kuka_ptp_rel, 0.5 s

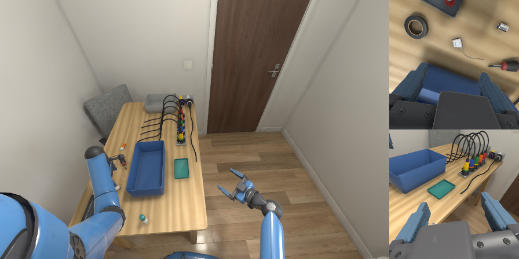R joints 10 -16 110 68 -62 -92, 472 -102 241, 63 72 -30, 78 -57 27, 94. L joints 39 21 79 0 -100 78, 454 518 148, 0 0 -100, 89 45 0, 94. Torso joints 815. Base. Camera 110 11 943, 70 9 -71, 13 -99 0

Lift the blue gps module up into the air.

R: PTP_REL {A1 -15.35, A2 4.15, A3 -10.50, A4 18.70, A5 7.69, A6 -25.01}
L: PTP_REL {A1 2.97, A2 2.18, A3 -15.75, A4 -0.07, A5 13.41, A6 22.47}
